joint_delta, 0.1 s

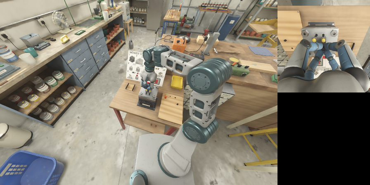R joints 34 -78 17 92 0 71 8, 479 183 216, 0 0 -100, 81 59 1, 12, tips 0 -17 156, 16 0 157, 0 14 155, -14 0 155. Torso joints 579. Base. Camera 13 175 747, 60 10 -80, 16 -99 0

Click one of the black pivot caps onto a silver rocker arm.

R502499505505494493504488t500506498i489500495m500493497r508500497 B500500500
